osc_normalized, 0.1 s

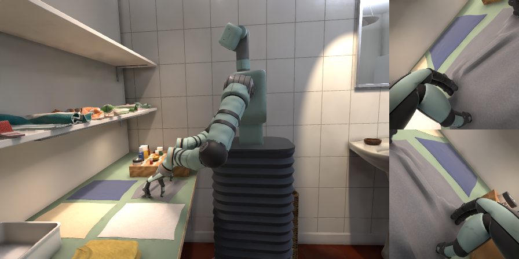R 412 37 13, -1 0 -100, 100 9 -1, 48, tips 13 10 104, 18 71 106, 4 68 105. L 393 233 13, 0 0 -100, -100 -8 0, 44, tips 13 -11 105, 18 -68 105, 4 -68 105. Base. Camera 14 1196 438, 19 -97 -14, -98 -19 -4

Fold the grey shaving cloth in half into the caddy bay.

[0.002, 0.000, 0.018, 0.000, 0.000, 0.000, -0.21, 0.000, 0.000, 0.000, -0.001, -0.007, 0.000, 0.000, 0.000, 0.000, 0.002, 0.000, 0.011, 0.000, 0.000, 0.000, -0.14, 0.000, 0.000, 0.000, 0.000, 0.000, 0.000, 0.000, 0.000, 0.000, 0.000, 0.000, 0.000]
